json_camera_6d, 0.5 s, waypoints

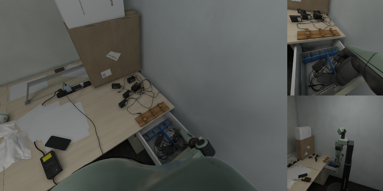R 220 321 826, -35 66 67, 16 -66 73, 40, tips 19 27 149, 31 85 150, 8 85 150, -14 48 80. Base. Head -39 50. Camera 1040, 0 -64 -77
{"arm": {"position": [0.220, 0.321, 0.826], "rotation": [-0.921, -0.367, -0.127, 0.162, -0.660, 0.733], "gripper": 0.040, "thumb": [0.019, 0.027, 0.149], "index": [0.031, 0.085, 0.150], "middle": [0.008, 0.085, 0.150], "ring": [-0.014, 0.048, 0.080]}, "base": [0.000, 0.000, 0.000], "head": [-0.680, 0.881]}

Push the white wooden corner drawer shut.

{"arm": {"position": [0.255, 0.322, 0.812], "rotation": [-0.620, -0.779, 0.093, 0.651, -0.444, 0.616], "gripper": 0.040, "thumb": [0.019, 0.026, 0.149], "index": [0.031, 0.085, 0.150], "middle": [0.008, 0.086, 0.150], "ring": [-0.014, 0.049, 0.079]}, "base": [0.000, 0.000, 0.000], "head": [-0.680, 0.881]}
